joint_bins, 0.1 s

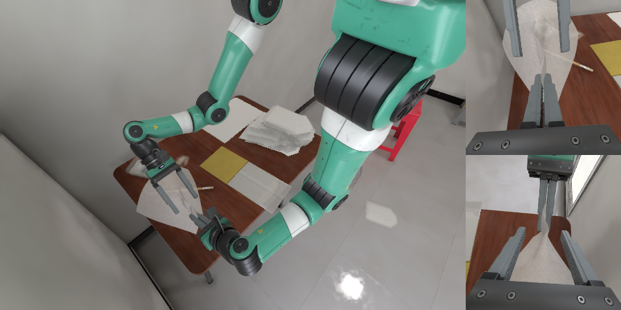R joints -13 22 77 -134 108 -95, 287 39 879, -35 62 -70, 87 49 0, 59. L joints 19 -16 102 -119 79 -89, 270 71 840, 41 -76 -50, -88 -48 0, 2. Torso joints 318. Base. Camera 225 391 1456, -17 -64 -75, -96 28 -2

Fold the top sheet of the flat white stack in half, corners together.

128 129 127 128 128 128 60 128 128 128 128 128 128 17 128 128 128 128
